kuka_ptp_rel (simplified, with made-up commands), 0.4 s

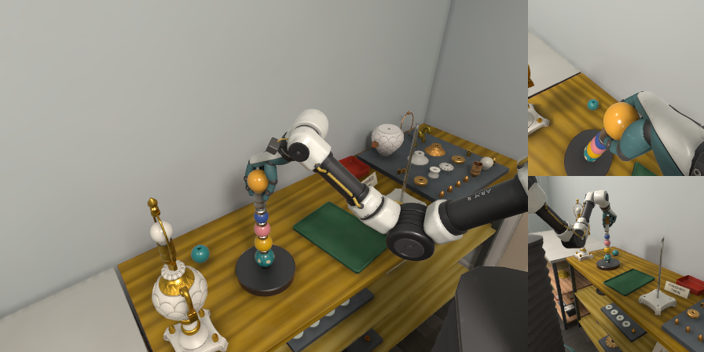R joints 34 10 99 9 -93 27, 583 -275 304, 9 25 -96, 94 -35 0, 24, tips 16 26 124, 24 65 125, 6 66 124, -10 41 59, -21 40 53. Torso joints 443. Base. Camera 302 373 855, 31 -75 -58, -94 -34 -6

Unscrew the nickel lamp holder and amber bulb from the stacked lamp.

PTP_REL {A1 9.34, A2 9.11, A3 -15.37, A4 34.42, A5 -4.44, A6 -37.39}
GRIP(9.5)
SET_ring({ring_x 0.1, ring_y 0.7, ring_z -1.2})
SET_little({little_x -0.3, little_y 0.8, little_z -1.7})
